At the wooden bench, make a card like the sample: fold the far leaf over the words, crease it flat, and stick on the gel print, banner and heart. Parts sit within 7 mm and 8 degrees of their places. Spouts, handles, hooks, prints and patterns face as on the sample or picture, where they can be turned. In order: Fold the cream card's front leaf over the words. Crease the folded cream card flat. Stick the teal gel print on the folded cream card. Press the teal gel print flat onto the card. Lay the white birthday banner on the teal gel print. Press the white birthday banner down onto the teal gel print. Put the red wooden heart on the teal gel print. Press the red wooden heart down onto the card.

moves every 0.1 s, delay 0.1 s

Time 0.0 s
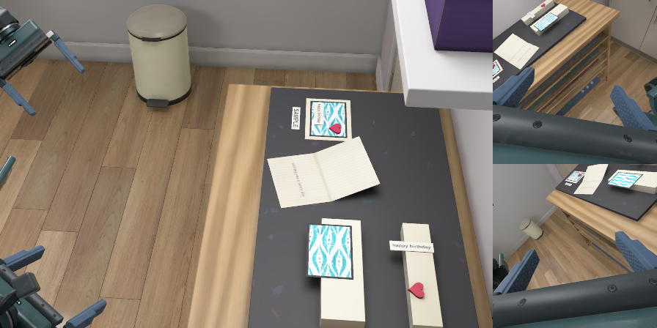C544 R440695401544544579577527442110e403737322 L414697509567555451426542447110e341728557

hold
B502502501
B506506504
B511512508
B517519511
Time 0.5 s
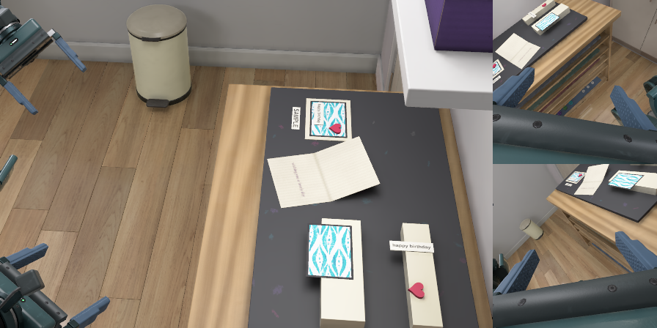C544 R442695403543544579578526443110e407737325 L416697512568555451427542446110e342728559

B523525515
B527529518
B530532520
B532535521
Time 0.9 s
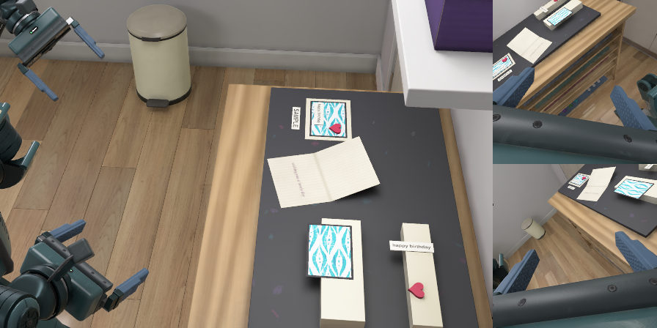C544 R456695417539544581581526447110e425737337 L424697524570555455430542443110e348728568

B534537522
B534537522
B533536522
B531534521
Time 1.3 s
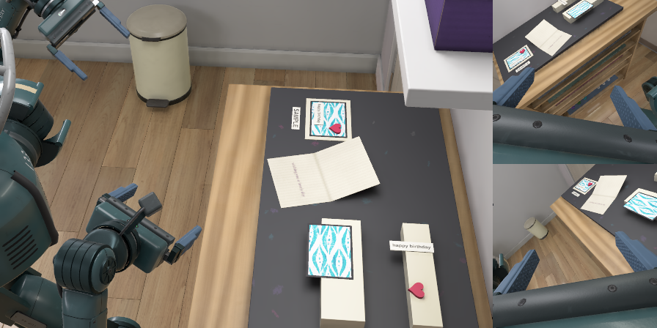C544 R474695437534544583584527452110e448737355 L435697542573555459434542438110e356728581

B528531519
B524527517
B520522514
B515516510
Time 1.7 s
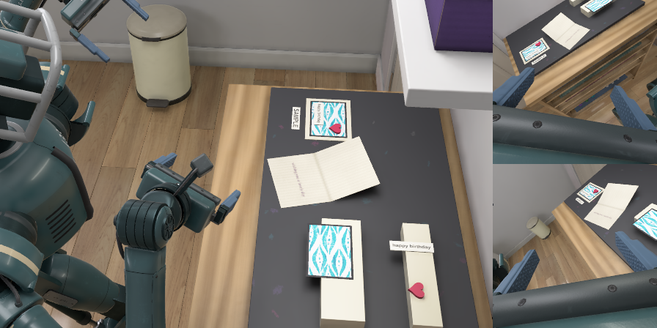C544 R487695453529544585586527457110e464737370 L442697556575555463437542435110e361728590

B509510506
hold
hold
hold
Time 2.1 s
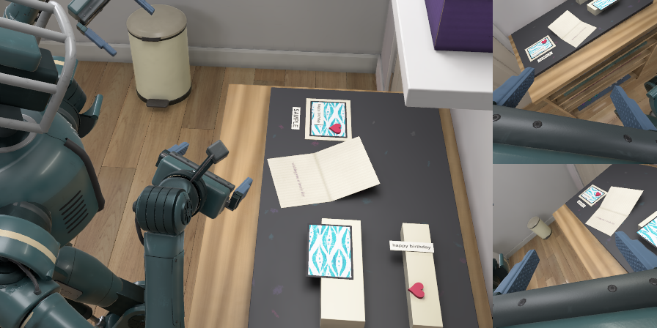C544 R489695457528544585587526458110e467737373 L443697559575555464437542434110e362728592

hold
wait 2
R500499500 L500499500
R500494500e500494500 L500494500e500494500
R500487500e500487500 L500487500e500487500
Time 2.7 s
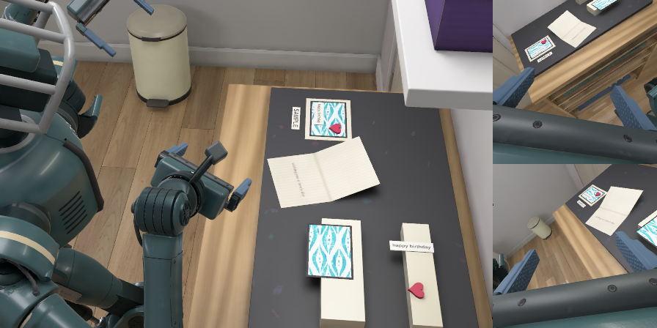C544 R489695457528544585587526458110e467736373 L444697559575555464437542434110e363727593

R500481500e500481500 L500481500e500481500
R500482500e499482500 L500482500e499482499
R500488500e499488500 L500488500e499488499
hold
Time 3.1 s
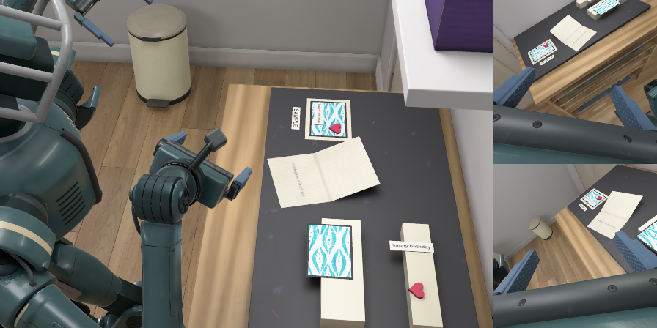C544 R489687457528544585587527458110e467729373 L444689559575555464437542434110e362720592

hold
hold
hold
R504502503500501500460 L509503503499501500460
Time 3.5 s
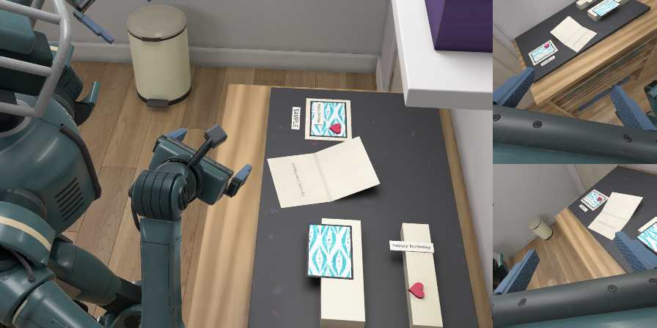C544 R489687457528544585587526458110e467729373 L444689559575555464437542434110e362720592

R508505506499503499460 L520506506499501501460
R516510511498505499460 L533511511498502502460
R521513515497507499464 L542514514497503502460
R525516519497508499500 L548516516497503502460
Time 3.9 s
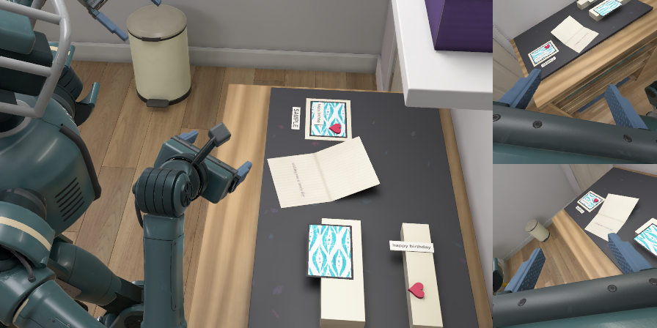C544 R493690460533545583585525453082e469729375 L453692562573556461435539435083e367717596

R527517520497509498500 L550516516497503502460
R526519520497510498500 L549517512497503502460
R525519521497510499500 L550519506496503503460e533489516
R521521523496511499500 L549521495496504503460
